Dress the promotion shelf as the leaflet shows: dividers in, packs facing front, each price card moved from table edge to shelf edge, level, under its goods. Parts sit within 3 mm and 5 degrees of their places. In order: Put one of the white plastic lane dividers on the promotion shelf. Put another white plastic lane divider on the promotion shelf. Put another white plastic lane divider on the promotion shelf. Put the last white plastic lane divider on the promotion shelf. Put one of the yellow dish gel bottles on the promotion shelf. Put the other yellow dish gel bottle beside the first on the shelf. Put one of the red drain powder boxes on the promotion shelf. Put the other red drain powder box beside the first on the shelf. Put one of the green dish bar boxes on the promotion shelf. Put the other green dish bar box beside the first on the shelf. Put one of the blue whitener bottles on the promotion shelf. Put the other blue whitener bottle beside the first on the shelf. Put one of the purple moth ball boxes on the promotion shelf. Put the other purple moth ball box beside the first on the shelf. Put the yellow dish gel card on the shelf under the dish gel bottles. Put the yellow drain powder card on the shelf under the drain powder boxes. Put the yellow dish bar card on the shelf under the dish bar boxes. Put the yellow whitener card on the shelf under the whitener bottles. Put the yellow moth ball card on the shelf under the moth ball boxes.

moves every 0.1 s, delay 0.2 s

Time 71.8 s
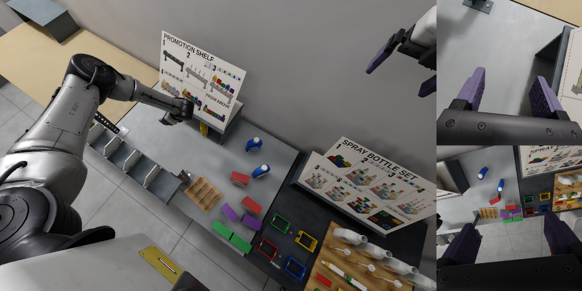C569 R591574316499600500583500444094e602541236 L436690362436571528540500591066e415595332 E534569

L517508492503518504500e505515496
L517508492503519504500
L519508492503519503500e508512497
L519508492504519503500e506515495
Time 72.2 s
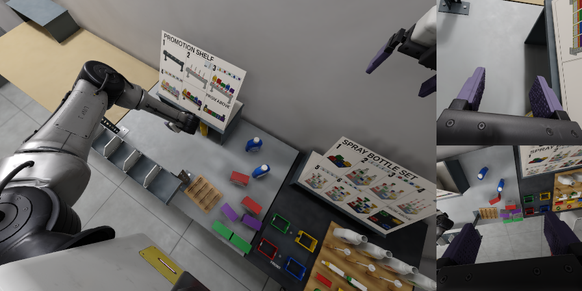C569 R591574316499600500583500444094e602541236 L444693358444565550566500575066e419599331 E534569

L518509492504519503500e505515495
L519509493504519503500e504515494
L520509493504519502500e505514494
L520509493505518502500e504514493
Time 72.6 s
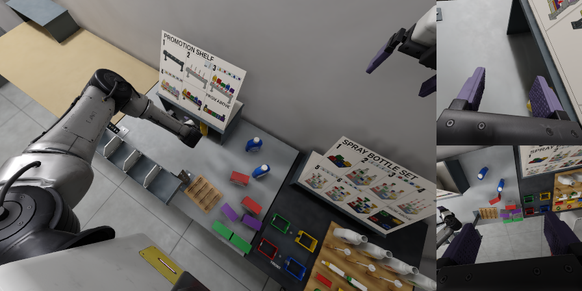C569 R591574316499600500583500444094e601541236 L453697355457560568585500553066e422604330 E534569

L521510493505518501500e504516493
L522513493505519501500e506515493
L525515495505519501500e507518491
L530519496505519501500e512520489
